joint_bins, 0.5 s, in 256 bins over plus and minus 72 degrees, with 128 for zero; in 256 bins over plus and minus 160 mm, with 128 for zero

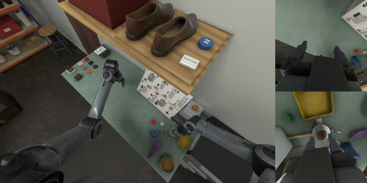R joints 68 30 -124 82 -43 -13 -108, 409 -222 41, 0 0 -100, -94 34 0, 48. L joints 23 4 7 80 2 -103 -10, 553 325 208, 0 0 -100, 0 -100 0, 94. Torso joints 702. Base. Camera 217 23 933, 40 16 -90, 37 -93 0

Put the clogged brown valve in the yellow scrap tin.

125 126 128 123 130 129 126 100 128 128 128 128 128 128 128 255 128 128 128 128
